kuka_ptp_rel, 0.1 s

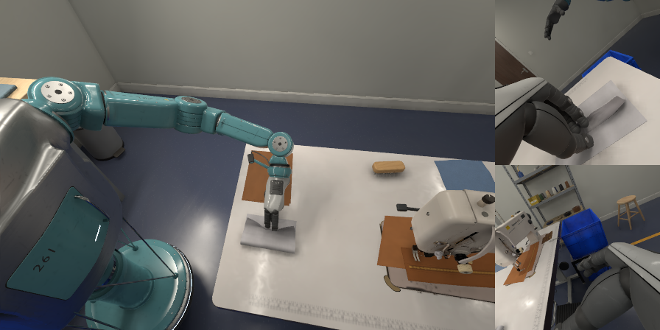R joints 17 24 14 130 52 -74 63, 516 -227 938, 31 84 -46, 91 -39 -11, 96, tips 15 -12 123, 21 106 124, 4 106 125. L joints 64 35 -52 60 112 -72 -82, 574 181 774, 0 -31 -95, -6 95 -31, 10, tips 15 -33 125, 21 -58 126, 4 -59 126. Torso joints 214. Camera 594 -102 1446, -14 57 -81, 98 16 -6

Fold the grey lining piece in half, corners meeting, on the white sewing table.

L: PTP_REL {A1 0.06, A2 0.29, A3 0.26, A4 -0.48, A5 0.18, A6 -0.61, A7 -0.51}
L: GRIP(20.4)
